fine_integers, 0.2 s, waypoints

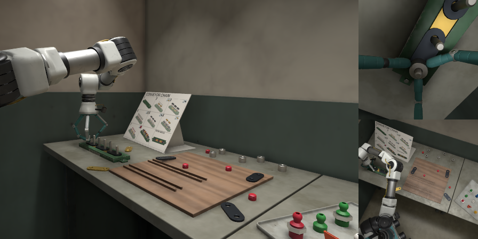R 638 -253 8, 0 0 -100, -63 78 0, 29, tips 0 -20 168, 18 11 167, -18 10 167. Base. Camera -528 -595 285, 99 -7 -13, -6 -100 2
63780,-25348,799,10517,-29587,-21,2855,0,-2030,16751,1815,1087,16737,-1771,1045,16696,0,0,0

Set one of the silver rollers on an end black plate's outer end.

63804,-25346,1859,10518,-29602,-26,4051,0,-2701,16748,2377,1370,16730,-2334,1326,16690,-4,6,-3
